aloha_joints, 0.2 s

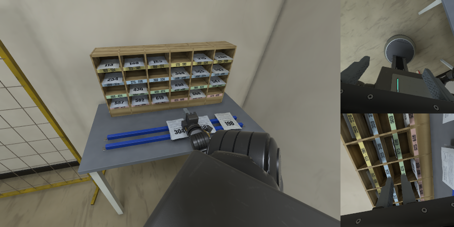R joints -25 11 31 132 20 -31 102, 354 -605 937, 72 -69 0, 0 0 -100, 17. L joints 162 20 -100 114 -72 68 -170, 300 119 1289, 0 0 -100, 0 -100 0, 110. Torso joints 694. Base. Head -57 39. Camera 97 -72 1401, 43 -65 -63, -83 -55 0
[2.823, 0.352, -1.737, 1.990, -1.259, 1.180, -2.973, 1.00, -0.436, 0.186, 0.547, 2.308, 0.345, -0.535, 1.778, 0.15, 0.694, 0.000, 0.000, 0.000, -0.986, 0.680]

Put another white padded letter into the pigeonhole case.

[2.824, 0.352, -1.737, 1.990, -1.260, 1.181, -2.974, 1.00, -0.509, 0.044, 0.491, 2.356, 0.369, -0.414, 1.699, 0.15, 0.694, 0.000, 0.000, 0.000, -0.986, 0.680]
